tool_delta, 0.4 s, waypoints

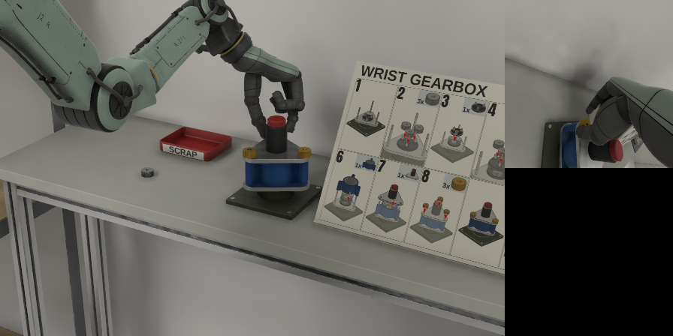R 49 588 1511, 15 96 -25, 91 -3 42, 19, tips 23 28 149, 20 80 150, 8 53 90, -13 49 80. Camera 708, 0 41 91, 100 0 0

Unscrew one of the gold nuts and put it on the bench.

R479499508500500500494t493507499i500500500m500500500r500500500
